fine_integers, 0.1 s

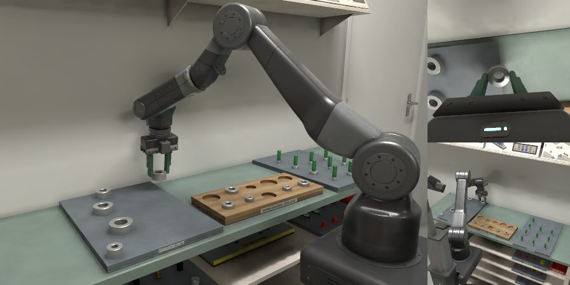R 716 133 77, 14 -1 -99, -9 -100 0, 48. Base. Camera -213 694 420, 74 -64 -23, -65 -76 0
71626,13348,7718,31259,-1441,2194,4840,0,0,0

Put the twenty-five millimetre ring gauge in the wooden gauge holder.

68740,8529,7908,31237,-1448,2157,3583,4,-5,-2
